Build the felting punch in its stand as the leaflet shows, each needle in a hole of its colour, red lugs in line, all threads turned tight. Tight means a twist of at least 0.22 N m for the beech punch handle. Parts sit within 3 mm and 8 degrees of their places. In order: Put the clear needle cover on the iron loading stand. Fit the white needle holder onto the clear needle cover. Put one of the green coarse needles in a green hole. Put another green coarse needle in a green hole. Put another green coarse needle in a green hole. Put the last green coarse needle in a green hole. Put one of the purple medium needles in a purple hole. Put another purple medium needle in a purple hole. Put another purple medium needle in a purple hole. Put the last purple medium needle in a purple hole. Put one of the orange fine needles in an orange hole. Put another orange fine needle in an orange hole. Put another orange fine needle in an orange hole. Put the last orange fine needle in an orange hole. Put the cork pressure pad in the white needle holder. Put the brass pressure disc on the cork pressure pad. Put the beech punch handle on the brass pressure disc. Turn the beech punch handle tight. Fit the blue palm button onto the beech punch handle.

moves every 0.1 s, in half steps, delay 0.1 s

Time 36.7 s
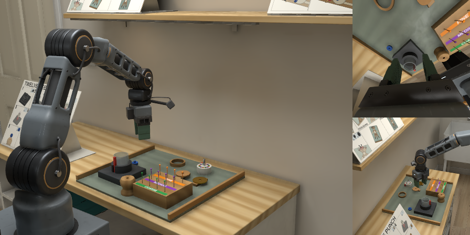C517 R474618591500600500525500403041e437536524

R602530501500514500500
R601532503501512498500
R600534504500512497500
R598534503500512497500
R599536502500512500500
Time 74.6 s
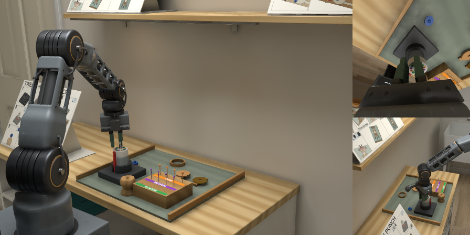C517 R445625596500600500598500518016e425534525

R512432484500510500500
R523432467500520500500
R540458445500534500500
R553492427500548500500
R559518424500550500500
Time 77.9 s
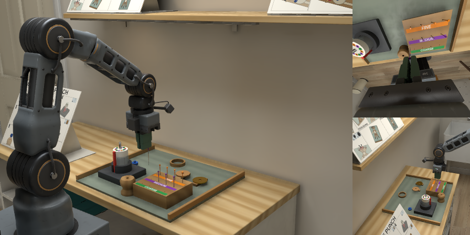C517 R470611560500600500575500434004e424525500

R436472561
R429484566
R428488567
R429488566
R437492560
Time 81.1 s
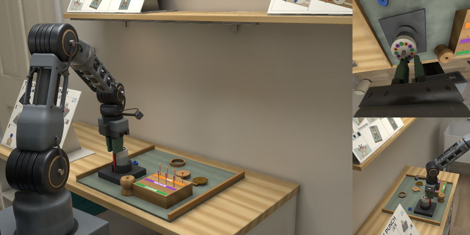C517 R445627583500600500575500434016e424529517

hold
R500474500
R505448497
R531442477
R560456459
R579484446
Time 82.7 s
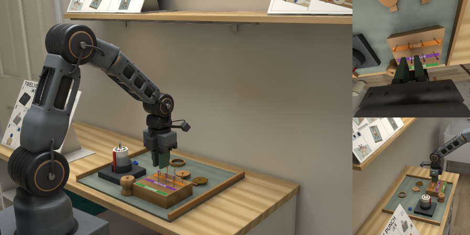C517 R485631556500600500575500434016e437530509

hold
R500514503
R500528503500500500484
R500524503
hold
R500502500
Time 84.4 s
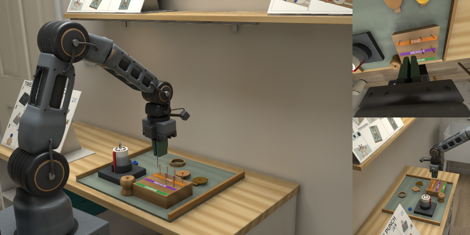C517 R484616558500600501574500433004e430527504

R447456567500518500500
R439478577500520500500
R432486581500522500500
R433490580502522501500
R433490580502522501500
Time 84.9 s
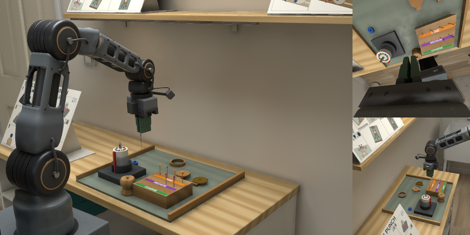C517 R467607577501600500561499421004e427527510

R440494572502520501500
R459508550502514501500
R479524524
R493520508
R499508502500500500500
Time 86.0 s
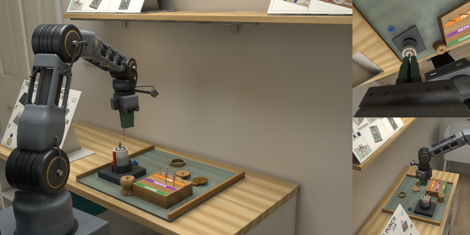C517 R456609591500600500550500413004e426530517

R500510500
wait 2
R500500500
hold
R500504500
R500518500
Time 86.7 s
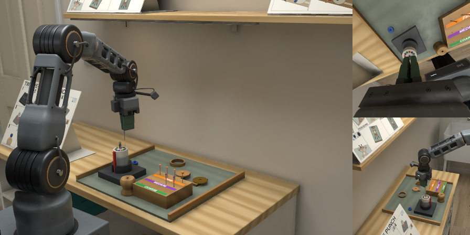C517 R456611591500600500550500413004e427530518

R500534500
R500552500
R498562499
R498554499
R498538499500500500512
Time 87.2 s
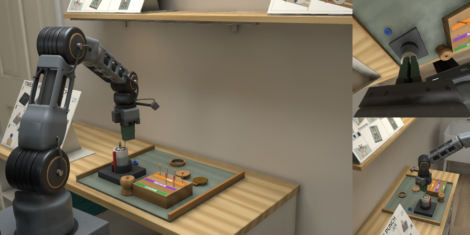C517 R456623591500600500550500413004e428533523

R500520500
R500508500
hold
hold
hold
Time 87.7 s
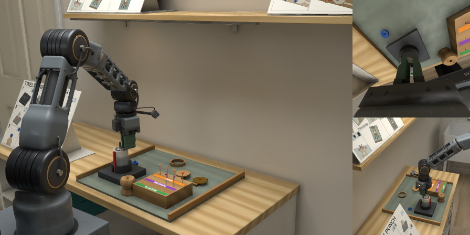C517 R456627591500600500550500413016e429533524

hold
hold
hold
R500478500
R504456495
R524456473500494500500
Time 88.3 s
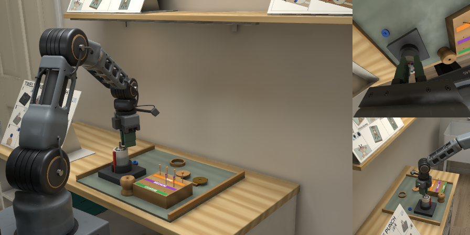C517 R456623590500600500550500413016e428532522

R547468449500488500500
R561484433500484500500
R563494428500484500500
R564502426500484500500
R564506426498482499500
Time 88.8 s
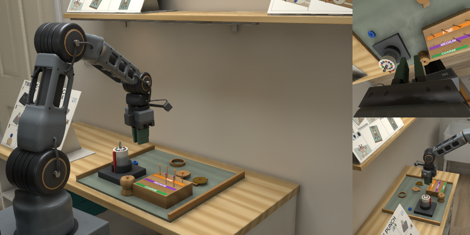C517 R470618575500600501560500420016e430529513

R564514426498484499500
R562524429498486499500
R560536431498488499500
R554542438500488500500
R537540458500488500500
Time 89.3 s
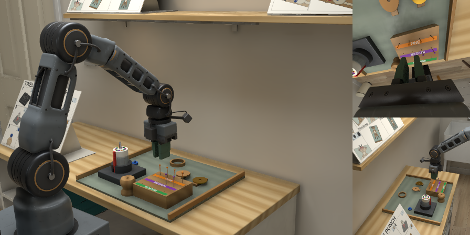C517 R488626554500600501572501430016e436529507

R521534476498490499500
R508520491
hold
hold
hold
R500516503
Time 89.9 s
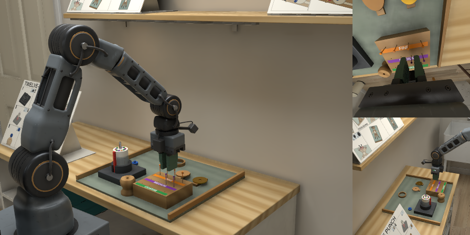C517 R491630551500600500575500434016e439530508

R500530503500500500484
R499524502
hold
R500502500
hold
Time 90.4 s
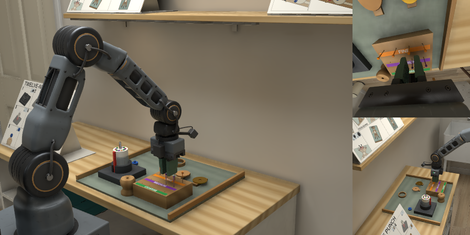C517 R490635551500600500575500434010e441531510

hold
hold
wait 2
R500474500
R500444500
R499416502
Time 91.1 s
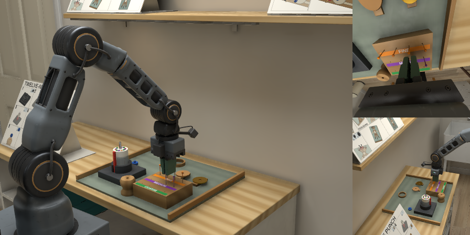C517 R491631552500600500575500434004e438529507

R493402508
R474412530
R453430554
R440460572
R433482580
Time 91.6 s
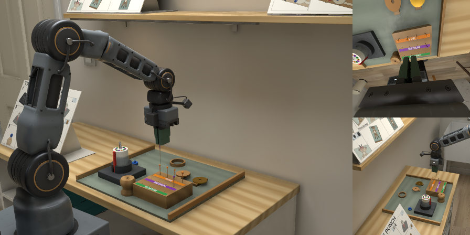C517 R483609560501600500575499434004e429526504

R429492584
R428492583
R428492583
R429492584
R429492584502500501500
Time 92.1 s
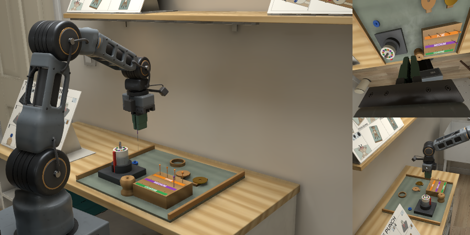C517 R464606582501600499575499434004e427528513

R434496575
R455512551
R478526528
R494520510
hold
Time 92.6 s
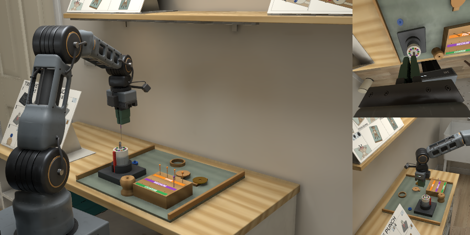C517 R452608597500600500575499434004e426531521

R500500500
hold
R500502500
R500504500
R503506500
R503510500
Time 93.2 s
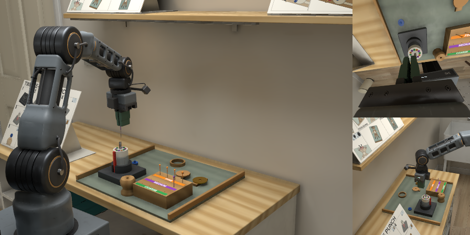C517 R452609597500600500575500434004e426532521

R502510501
R500506500
R500502500
hold
hold
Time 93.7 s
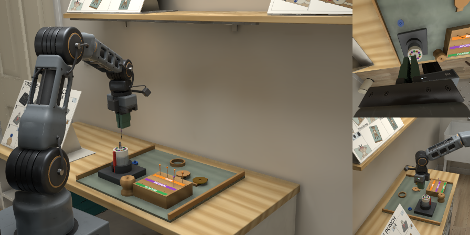C517 R452611597500600500575500434004e426532522

R500518500
R498538499
R498554499
R498560499
R498552499
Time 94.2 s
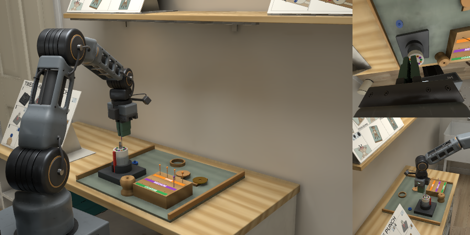C517 R452622597500600500575500434004e427534525

R498538499500500500512
R500520500
R500508500
hold
hold
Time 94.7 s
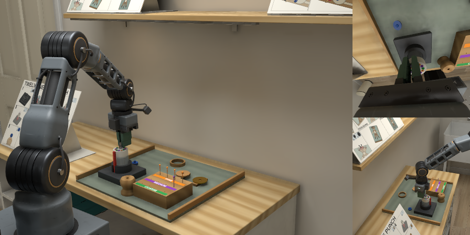C517 R452627597500600500575500434015e428535527

R500500500
hold
hold
hold
R500476500
R504454495
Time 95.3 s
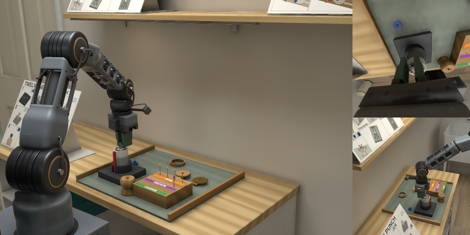C517 R452625597500600500575500434016e428535526

R522454469
R543470442
R556486424
R559496417
R561500415
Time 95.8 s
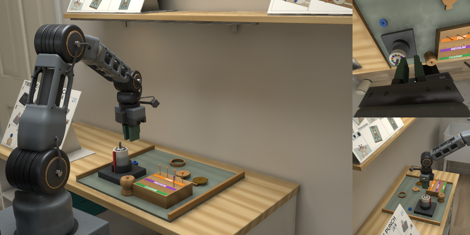C517 R463618581500600500575500434016e428529514

R559500417
R559502417
R559508417
R559518417
R559528417
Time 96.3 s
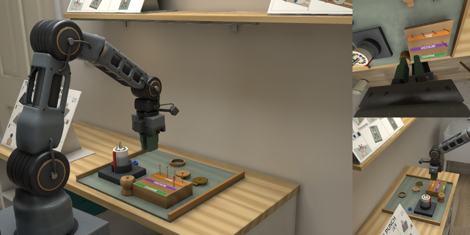C517 R479620558500600501575500434016e430527504

R558534421
R553538427
R539538446
R522534469
R509520489
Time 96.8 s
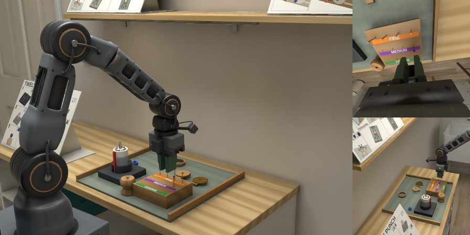C517 R491630541500600501575501434016e436528503

R503508497
hold
hold
R500508500
R503518500
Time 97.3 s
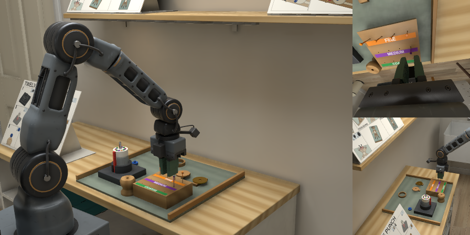C517 R491631541500600500575500434016e437528503

R503520500
R503516500500500500484
R501510498
R501506498
R500502500
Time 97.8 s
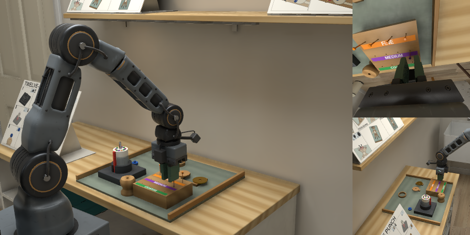C517 R492635541500600500575500434012e439529505

hold
hold
hold
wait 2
R500476500
R500448500
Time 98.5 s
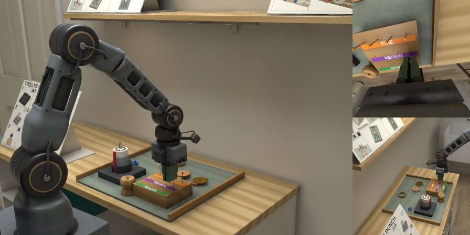C517 R492633541500600500575500434004e438529504

R499424502
R496410505
R480412520500504500500
R460424537500508500500
R443450554499510502500
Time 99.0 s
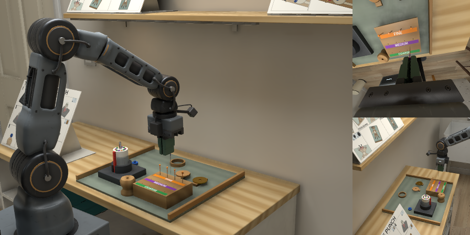C517 R487611545501600500573500431004e427525498

R432472566499512502500
R428486570502514501500
R427488572502514501500
R425488570502514501500
R427488572502514501500
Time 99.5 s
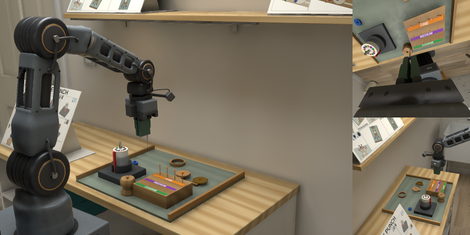C517 R468605564500600500564499423004e422525499

R427488572502514501500
R428488570502514501500
R425488570502514501500
R428490567502512501500
R439504558500510500500
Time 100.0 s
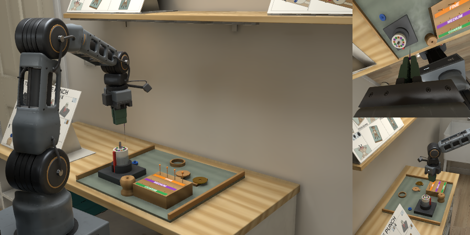C517 R447601583500600500553500415004e421526506

R456520544500508500500
R476534524
R493538508502502501500
R501526498
hold
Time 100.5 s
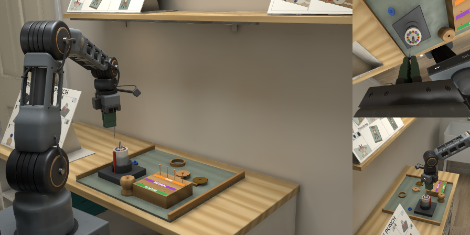C517 R441608589500600500550500413004e421527512

R500500500
hold
hold
R502504501
R503508500
R503510500
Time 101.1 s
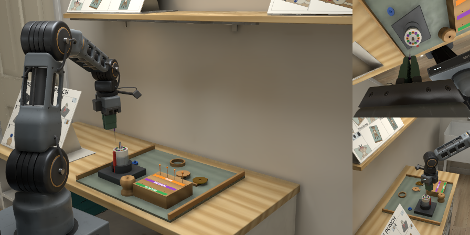C517 R442610589500600500550500413004e421528513

R500510500
hold
hold
hold
R500518500
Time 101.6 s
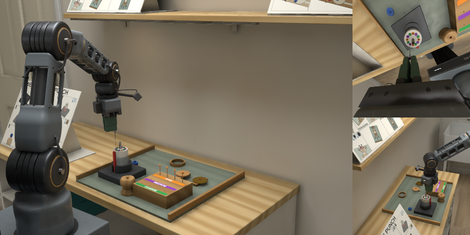C517 R442611589500600500550500413004e421528513

R500538500
R498554499
R498560499
R498552499
R499538502500500500512
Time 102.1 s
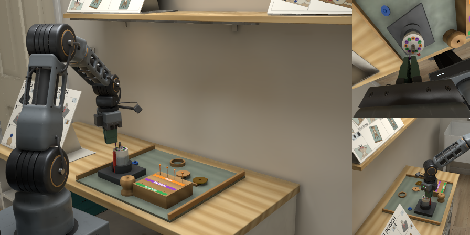C517 R441624589500600500550500413004e423530519

R500522500
R500508500
hold
hold
hold
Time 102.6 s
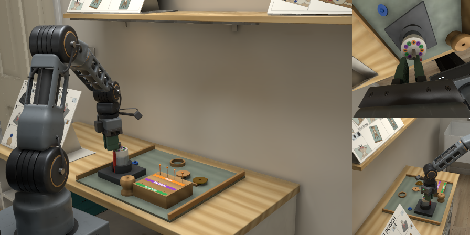C517 R441627589500600500550500413016e423531520

hold
hold
R500478500
R504454498
R514434491500496500500
R529432482500494500500
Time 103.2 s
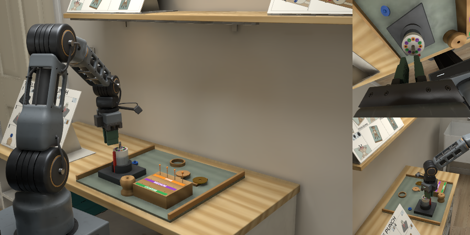C517 R442619588500600500551500414016e422529516

R554456468500488500500
R572490454500482500500
R580516451500482500500
R579530452498484499500
R576540452498484499500
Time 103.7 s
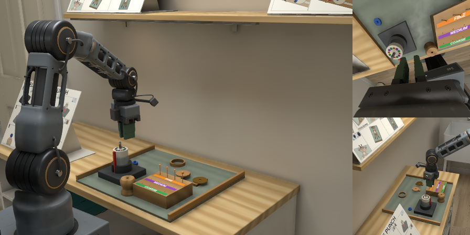C517 R461616576500600500562500422016e426527510

R573544452498484499500
R572544454498484499500
R568544458500484500500
R548542470500486500500
R524536484498490499500
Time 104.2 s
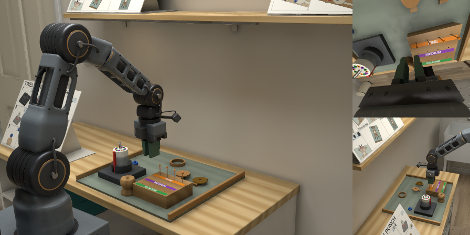C517 R479628565499600500573501432016e435530512

R510520495
hold
hold
hold
R501516498
R501530496500498500484
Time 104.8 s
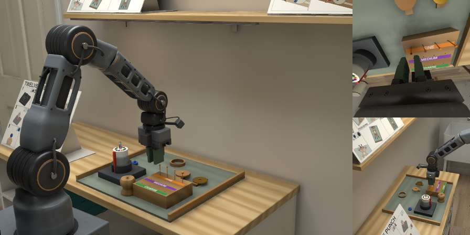C517 R480631565500600500575500433016e436531513

R503524497
R501508498
hold
hold
hold
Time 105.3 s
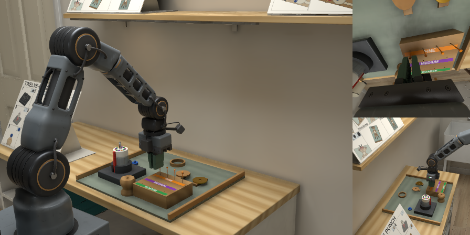C517 R480635564500600500575500434004e438532514

hold
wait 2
R500480500
R500456500
R500430500
R497416503
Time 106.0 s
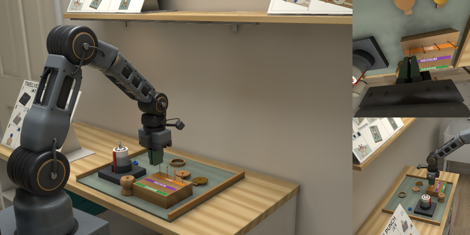C517 R480628564500600500575500434004e434529511

R482414511500496500500
R466422521500490500500
R443444532500482500500
R428468543500474500500
R421482548499472502500
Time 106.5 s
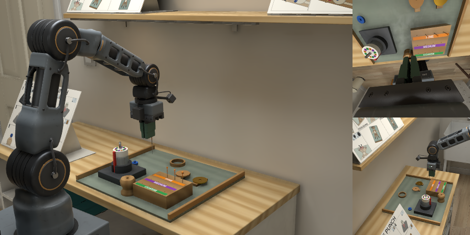C517 R471609569501600500582499442004e426526505

R418486548500472503500
R422488546502474501500
R429492542500476500500
R452510527500484500500
R478524513502492501500
